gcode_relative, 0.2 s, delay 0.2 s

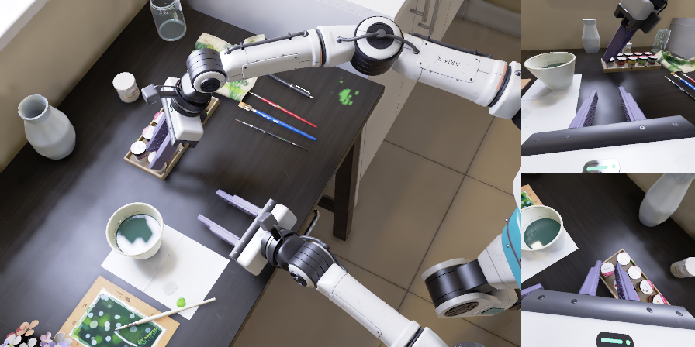R 744 -432 49, 55 1 -84, 1 -100 0, 32. L 655 -295 21, 54 -77 -36, -77 -61 15, 50. Camera 616 277 1138, -5 -49 -87, -97 25 -8

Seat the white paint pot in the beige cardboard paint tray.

T1 G91 G1 X0.0 Y0.0 Z0.0 A0.0 B0.0 C0.0 S46.0
